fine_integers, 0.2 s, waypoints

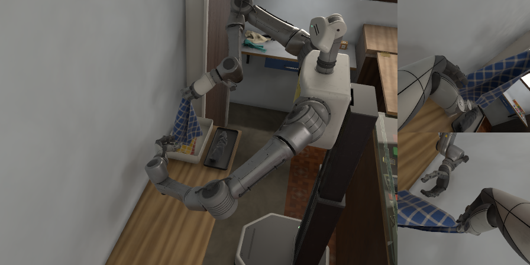R 586 18 469, 76 -22 -62, 28 96 0, 0, tips 17 41 136, 24 53 135, 8 52 136, -12 51 131. L 601 128 292, -47 -85 -23, -88 45 12, 36, tips 14 -25 134, 24 -77 136, 6 -77 135, -12 -77 131. Base. Camera 178 1222 1371, 21 -72 -66, -96 -29 1
58594,1809,46868,3208,22149,-1571,0,1683,4136,13627,2442,5268,13514,781,5241,13568,-1164,5098,13116,60067,12804,29165,10416,-15348,6636,3615,1433,-2468,13387,2446,-7703,13564,650,-7702,13535,-1155,-7713,13108,0,0,0

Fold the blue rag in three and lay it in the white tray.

58549,1630,46879,3204,22150,-1572,0,2078,7496,12210,2101,3836,12866,590,4340,13093,-1164,5095,13118,60044,12798,29181,10416,-15350,6638,3632,1450,-2471,13389,2445,-7704,13562,657,-7722,13596,-1153,-7713,13105,-1,1,4
